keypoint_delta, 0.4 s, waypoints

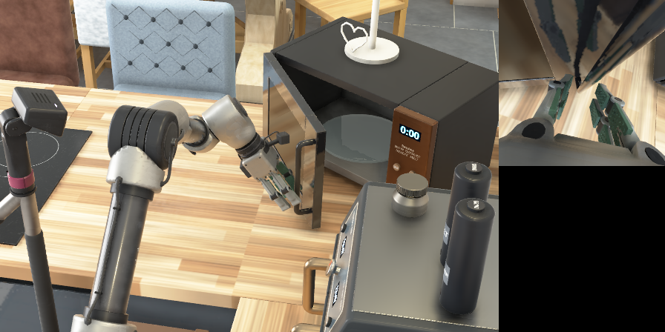R 91 1144 1577, 58 81 -7, -10 -1 -99, 42. Camera 1249, 0 56 83, 100 0 0

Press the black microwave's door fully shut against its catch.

R510514499500500501500500501
